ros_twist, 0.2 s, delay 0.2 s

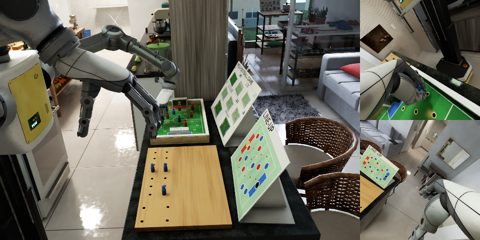R 519 -473 483, 0 0 -100, 100 0 0, 104, tips 9 -10 133, 25 112 135, 7 113 135, -11 113 131. L 515 394 63, 0 0 -100, 41 91 0, 7, tips 17 -39 135, 25 -61 136, 6 -63 135, -11 -46 62. Base. Camera 641 -943 730, -2 89 -45, 100 0 -5

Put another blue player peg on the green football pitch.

right_twist: {linear: {x: 0.000, y: 0.000, z: 0.000}, angular: {x: 0.00, y: 0.00, z: 0.00}}
right_gripper: {position: 0.104}
right_thumb: {thumb_x: 0.000, thumb_y: 0.000, thumb_z: 0.000}
right_index: {index_x: 0.000, index_y: 0.000, index_z: 0.000}
right_middle: {middle_x: 0.000, middle_y: 0.000, middle_z: 0.000}
right_ring: {ring_x: 0.000, ring_y: 0.000, ring_z: 0.000}
left_twist: {linear: {x: -0.006, y: -0.001, z: -0.013}, angular: {x: 0.00, y: 0.00, z: 0.00}}
left_gripper: {position: 0.000}
left_thumb: {thumb_x: 0.000, thumb_y: -0.005, thumb_z: -0.003}
left_index: {index_x: 0.000, index_y: 0.000, index_z: 0.000}
left_middle: {middle_x: 0.000, middle_y: 0.000, middle_z: 0.000}
left_ring: {ring_x: 0.000, ring_y: 0.000, ring_z: 0.000}
cmd_vel: {linear: {x: 0.000, y: 0.000}, angular: {z: 0.00}}
